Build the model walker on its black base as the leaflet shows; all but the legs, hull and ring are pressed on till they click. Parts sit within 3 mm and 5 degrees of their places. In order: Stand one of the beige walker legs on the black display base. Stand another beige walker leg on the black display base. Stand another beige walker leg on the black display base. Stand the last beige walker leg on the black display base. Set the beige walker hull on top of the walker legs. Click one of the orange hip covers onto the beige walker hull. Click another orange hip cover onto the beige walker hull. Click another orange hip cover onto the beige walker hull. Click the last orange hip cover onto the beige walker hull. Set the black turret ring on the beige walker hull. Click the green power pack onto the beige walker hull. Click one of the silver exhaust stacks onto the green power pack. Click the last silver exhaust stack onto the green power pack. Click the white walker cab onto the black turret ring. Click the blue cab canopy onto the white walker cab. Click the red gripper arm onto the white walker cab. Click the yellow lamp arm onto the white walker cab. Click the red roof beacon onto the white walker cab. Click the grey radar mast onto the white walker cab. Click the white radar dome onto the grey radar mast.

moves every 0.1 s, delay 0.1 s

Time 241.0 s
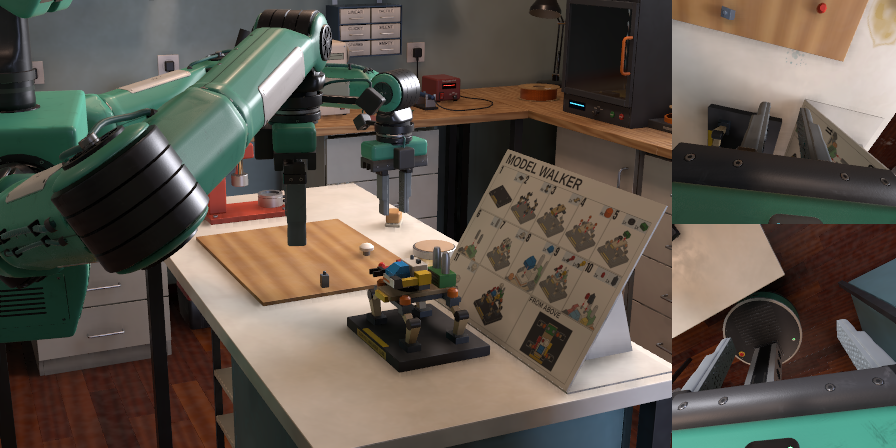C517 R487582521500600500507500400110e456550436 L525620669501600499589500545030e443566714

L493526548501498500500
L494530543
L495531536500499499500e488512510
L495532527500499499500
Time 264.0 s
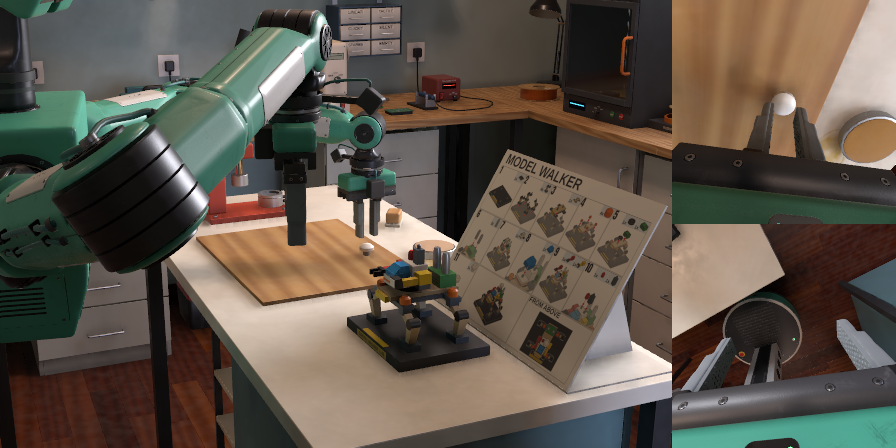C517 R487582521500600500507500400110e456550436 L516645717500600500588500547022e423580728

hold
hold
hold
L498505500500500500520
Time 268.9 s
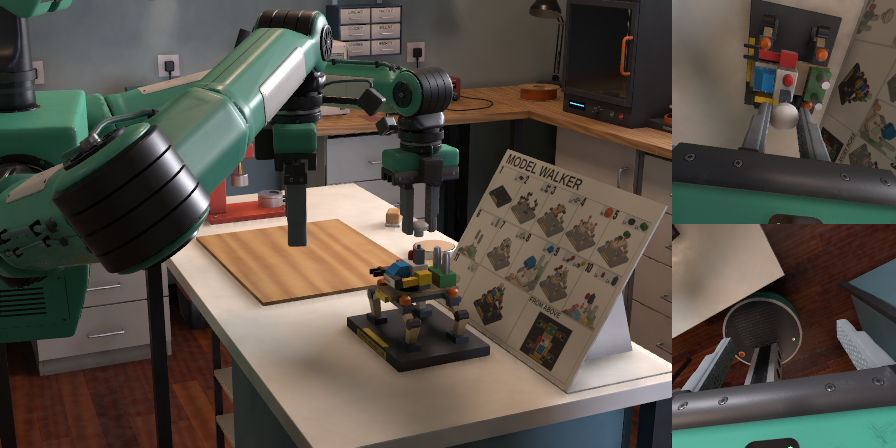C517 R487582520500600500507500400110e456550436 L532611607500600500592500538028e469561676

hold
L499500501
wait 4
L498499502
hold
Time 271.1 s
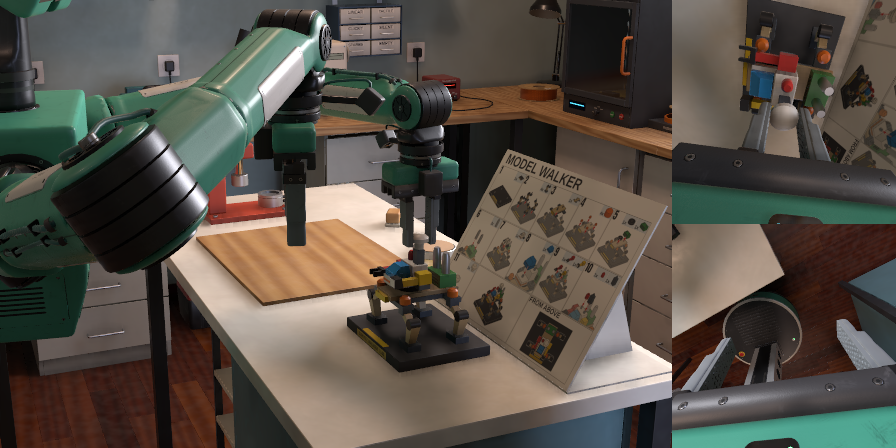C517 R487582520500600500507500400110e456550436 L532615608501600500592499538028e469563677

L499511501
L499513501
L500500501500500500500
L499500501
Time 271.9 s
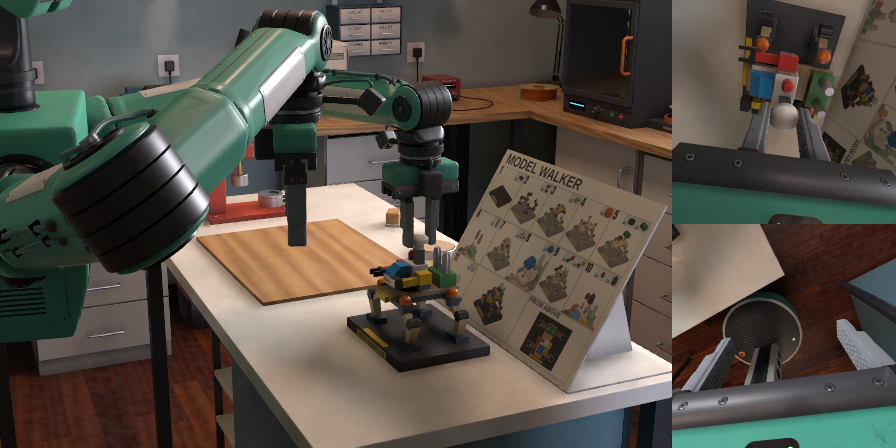C517 R487582520500600500507500400110e456550436 L532615608501600500592499538028e469564677

L499500501500500500540
L499500501500500500540
L498499501500500500540
L498499501500500500540
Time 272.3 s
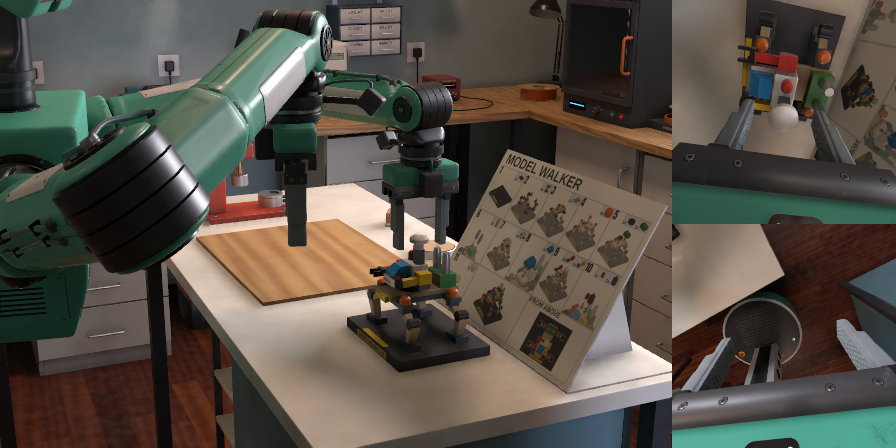C517 R487582520500600500507500400110e456550436 L532615608501600500592500538081e469564677

L498499501500500500529
L499499500
L499498500
L499491501
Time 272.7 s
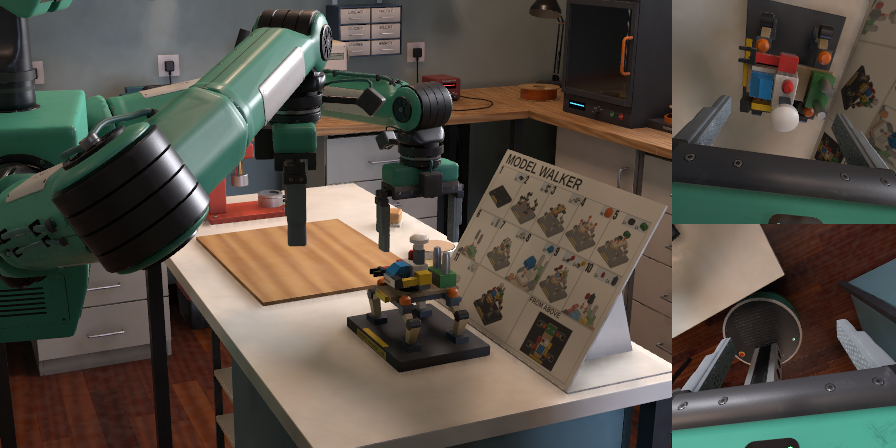C517 R487582520500600500507500400110e456550436 L532615608500600500592500538110e469564677

L498482501
L496472502
L493465504
L488459508e492478506
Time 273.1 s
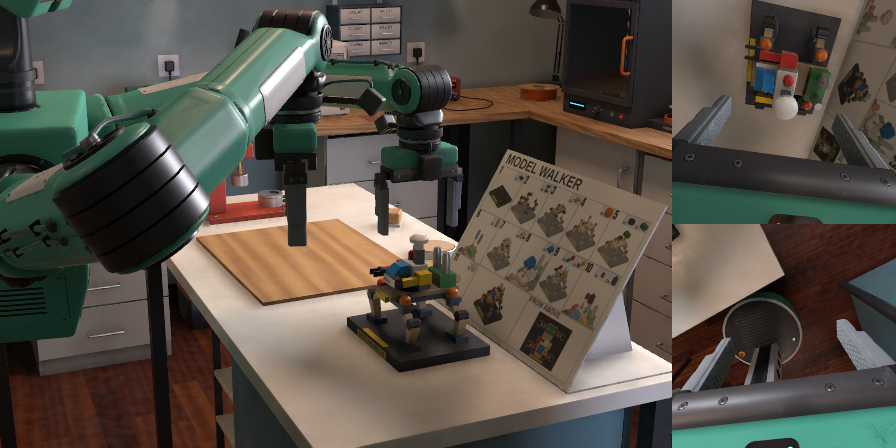C517 R487582520500600500507500400110e456550436 L531605608501600500592500538110e468559677

L480458511
L472462516
L465470520
L462483522
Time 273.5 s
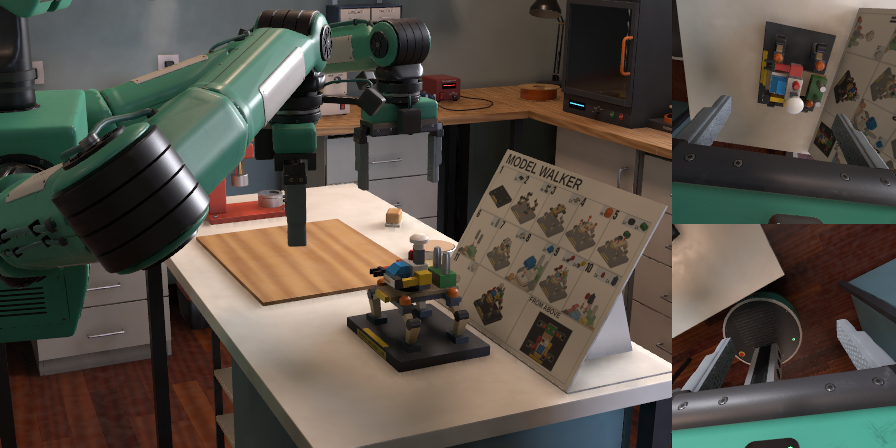C517 R487582520500600501507500400110e456550436 L520589614501600500592499538110e462551686

L461494522
L466505520e481502528
L472512515
L481517510
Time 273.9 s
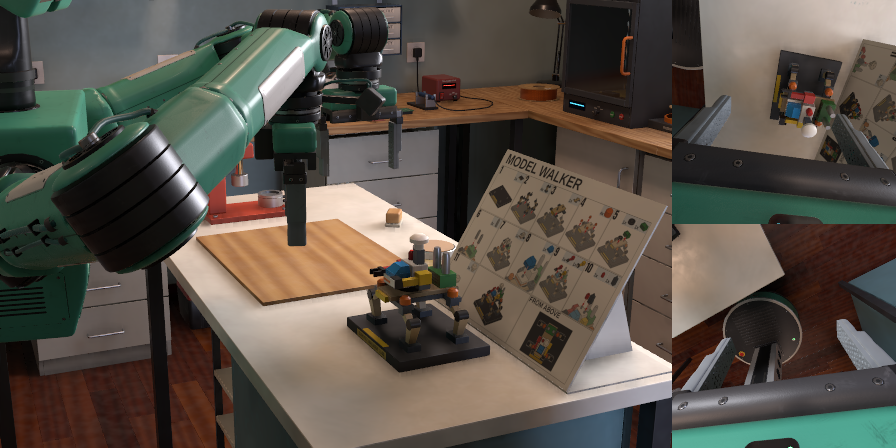C517 R487582520500600500507500400110e456550436 L507590622501600500592499538110e454552698

L489519506
L494516503
L497512501
L499506501
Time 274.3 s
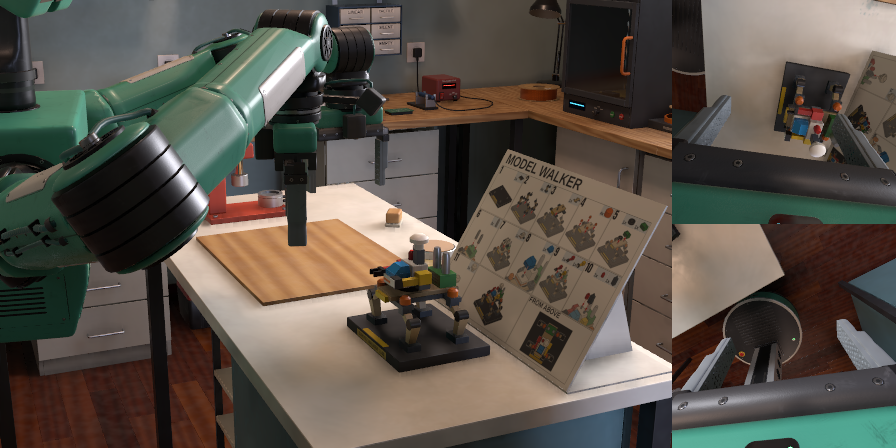C517 R487582520500600500507500400110e456550436 L504597624500600500592500538110e453555701

hold
hold
hold
hold
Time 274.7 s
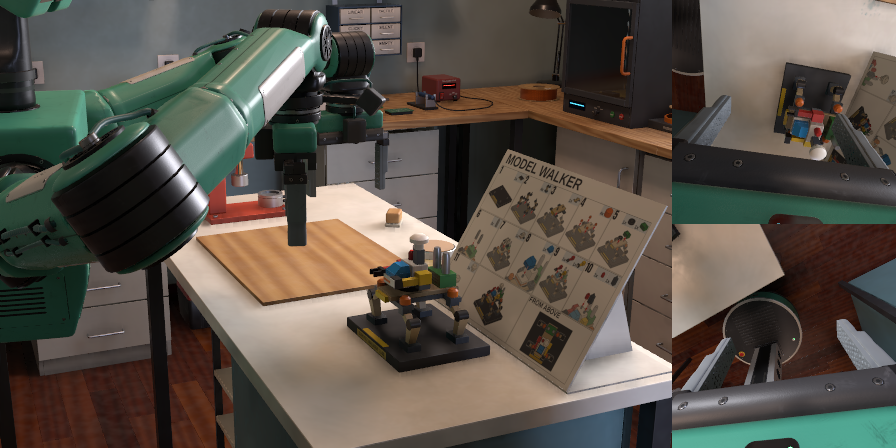C517 R487582520500600500507500400110e456550436 L504597624500600500592500538110e453556701

hold
hold
hold
hold
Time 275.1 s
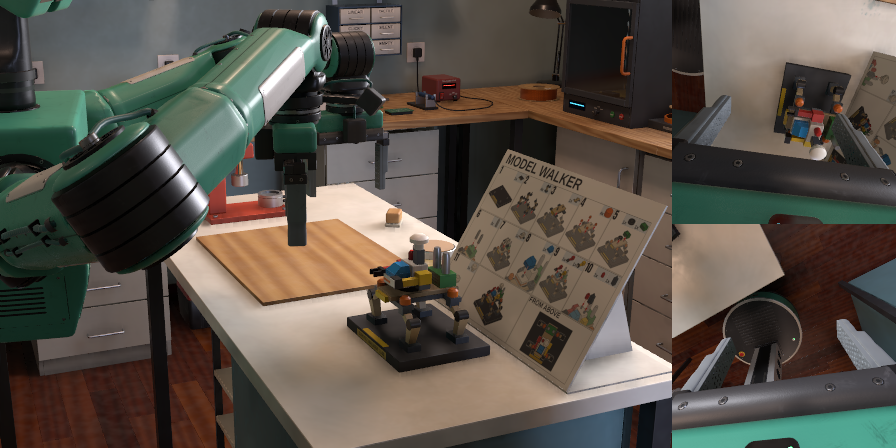C517 R487582520500600500507500400110e456550436 L504597624500600500592500538110e453556701

done
